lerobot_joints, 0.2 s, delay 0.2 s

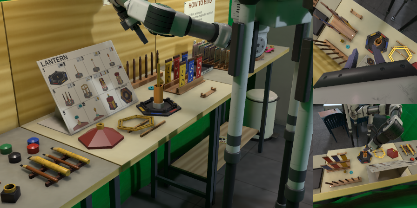R joints -82 106 85 90 -138 -100 -83, 642 206 292, -17 -49 -85, -94 33 -1, 42. Torso joints 675. Base. Camera -784 1061 677, 78 -50 -38, -54 -84 0
{"j1.pos": -82.3, "j2.pos": 106.4, "j3.pos": 84.7, "j4.pos": 89.5, "j5.pos": -137.7, "j6.pos": -99.6, "j7.pos": -83.5, "grip.pos": 38, "t1.pos": 675.3, "forward.pos": 0.0, "left.pos": 0.0, "turn_left.pos": 0.0}

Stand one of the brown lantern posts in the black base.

{"j1.pos": -64.3, "j2.pos": 107.5, "j3.pos": 89.4, "j4.pos": 77.6, "j5.pos": -120.9, "j6.pos": -100.4, "j7.pos": -65.3, "grip.pos": 31, "t1.pos": 674.9, "forward.pos": 0.0, "left.pos": 0.0, "turn_left.pos": 0.0}
